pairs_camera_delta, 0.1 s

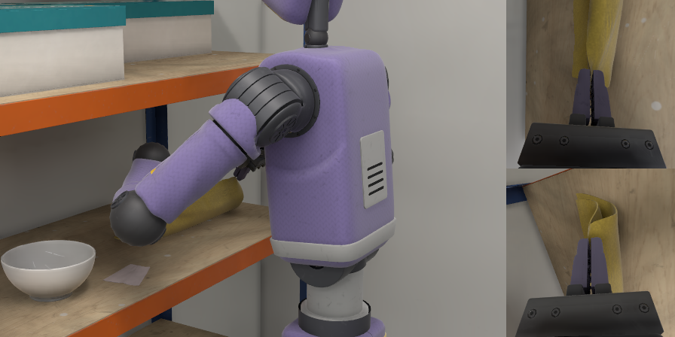R -28 11 1773, -35 62 70, 63 71 -31, 1. L -186 63 1541, -7 43 90, 63 72 -29, 2. Camera 1289, 0 -98 -22

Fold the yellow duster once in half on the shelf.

R: position x=+22 y=+31 z=-7 rotation rx=-6.2 ry=-0.5 rz=-6.9 grip=+2 | L: position x=+22 y=+30 z=-7 rotation rx=-6.2 ry=+0.0 rz=-6.8 grip=+2
